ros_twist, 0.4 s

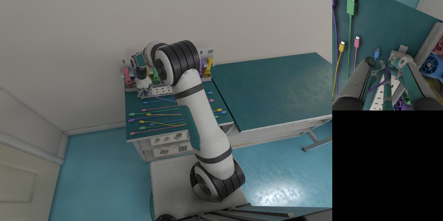R 641 209 56, 0 0 -100, 82 -57 0, 9, tips 0 -12 143, 13 -6 144, 7 9 144, -8 11 145, -10 -4 143. Base. Head -10 56. Camera 13 176 756, 55 -10 -83, -17 -99 0

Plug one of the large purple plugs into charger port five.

twist: {linear: {x: 0.001, y: -0.034, z: 0.065}, angular: {x: -0.01, y: 0.00, z: 0.00}}
gripper: {position: 0.000}
thumb: {thumb_x: 0.000, thumb_y: 0.025, thumb_z: -0.016}
index: {index_x: -0.033, index_y: 0.010, index_z: -0.025}
middle: {middle_x: -0.017, middle_y: -0.026, middle_z: -0.026}
ring: {ring_x: 0.018, ring_y: -0.026, ring_z: -0.027}
little: {little_x: 0.030, little_y: 0.010, little_z: -0.025}
cmd_vel: {linear: {x: 0.000, y: 0.000}, angular: {z: 0.000}}
head: {pan: 0.00, tilt: 0.00}
